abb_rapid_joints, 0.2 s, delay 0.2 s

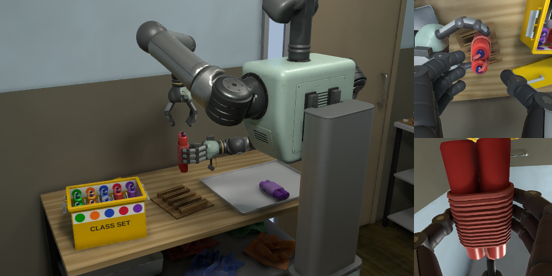R joints 40 32 -74 83 -1 24 -43, 591 75 289, 34 94 -1, -94 34 1, 67, tips 0 -43 144, 23 41 146, 0 41 147, -23 41 146. L joints 117 14 -118 84 -71 28 48, 588 83 420, 0 -2 -100, 34 94 -2, 47, tips 0 33 145, 23 -31 146, 0 -32 147, -23 -31 146. Torso joints 930. Base. Camera -846 928 963, 78 -53 -35, -56 -83 -1
T_ROB_R: MoveAbsJ [40.2,31.9,-73.6,83.4,-1.0,24.4,-43.1], vmax, fine, tool0;
T_ROB_R: g_MoveTo 66.5;
T_ROB_R: Set_thumb [0.0,-43.3,144.5];
T_ROB_R: Set_index [23.0,40.9,146.5];
T_ROB_R: Set_middle [0.0,41.0,146.5];
T_ROB_R: Set_ring [-23.0,41.0,146.5];
T_ROB_L: MoveAbsJ [116.8,14.3,-118.2,83.8,-70.9,28.3,48.1], vmax, fine, tool0;
T_ROB_L: g_MoveTo 46.9;
T_ROB_L: Set_thumb [0.0,33.0,144.7];
T_ROB_L: Set_index [23.0,-31.3,146.4];
T_ROB_L: Set_middle [0.0,-31.6,146.9];
T_ROB_L: Set_ring [-23.0,-31.3,146.4];
Set_torso [929.7];
Set_base [0.0,0.0,0.0];

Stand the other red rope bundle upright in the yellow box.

T_ROB_R: g_MoveTo 52.1;
T_ROB_R: Set_thumb [0.0,-11.6,136.8];
T_ROB_R: Set_index [23.0,21.9,143.5];
T_ROB_R: Set_middle [0.0,22.1,143.6];
T_ROB_R: Set_ring [-23.0,22.2,143.5];
T_ROB_L: MoveAbsJ [114.9,13.3,-118.5,84.1,-70.1,25.9,49.0], vmax, fine, tool0;
T_ROB_L: g_MoveTo 47.3;
T_ROB_L: Set_thumb [0.0,32.9,144.7];
T_ROB_L: Set_index [23.0,-30.9,146.3];
T_ROB_L: Set_middle [0.0,-31.2,146.8];
T_ROB_L: Set_ring [-23.0,-31.0,146.3];
Set_base [-0.1,-0.1,0.0];
